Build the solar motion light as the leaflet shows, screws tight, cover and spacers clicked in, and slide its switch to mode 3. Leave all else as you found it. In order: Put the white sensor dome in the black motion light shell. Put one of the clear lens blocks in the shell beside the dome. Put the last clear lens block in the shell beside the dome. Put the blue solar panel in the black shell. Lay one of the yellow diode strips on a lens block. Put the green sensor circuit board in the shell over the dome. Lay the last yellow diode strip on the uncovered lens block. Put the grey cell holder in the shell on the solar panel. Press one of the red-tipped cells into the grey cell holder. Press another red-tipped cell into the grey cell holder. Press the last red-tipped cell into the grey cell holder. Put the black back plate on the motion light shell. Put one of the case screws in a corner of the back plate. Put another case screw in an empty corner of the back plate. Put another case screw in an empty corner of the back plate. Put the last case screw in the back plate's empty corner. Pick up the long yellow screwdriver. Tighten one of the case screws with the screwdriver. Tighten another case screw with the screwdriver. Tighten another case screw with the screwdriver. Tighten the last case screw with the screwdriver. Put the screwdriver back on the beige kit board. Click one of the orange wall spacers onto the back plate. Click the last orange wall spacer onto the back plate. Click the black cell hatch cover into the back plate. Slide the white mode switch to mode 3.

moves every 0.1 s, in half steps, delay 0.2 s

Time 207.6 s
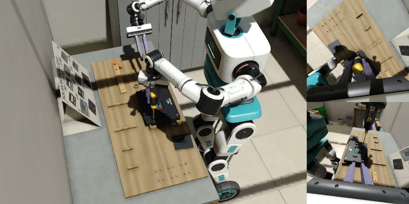C550 R492815583521564426404500472020e534777682 L503812510500600500402500521033e551742453

L500508500500548500500
L500508500500596500500
L501508498501612498500e498518493
L500508497501612498500e498516493
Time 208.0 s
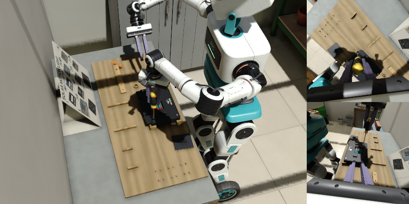C550 R492815583521564426404500472020e534777682 L503812510500600499410500544033e551742453

L500508500500614500500e496522492
L500508500500614500500e497520495
L498508499501614498500e498520493
L498508499501614498500e498520493
